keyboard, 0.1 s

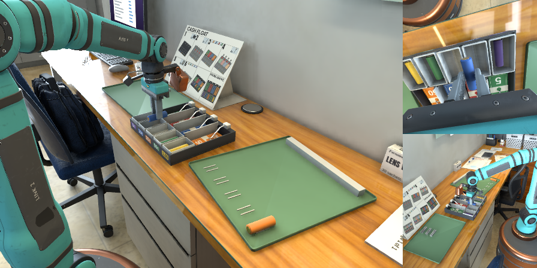R -153 474 959, 1 100 -1, -57 1 82, 21. Camera 561, 0 50 87, 100 0 0

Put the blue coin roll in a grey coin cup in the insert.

> a2 f5 w1 x21
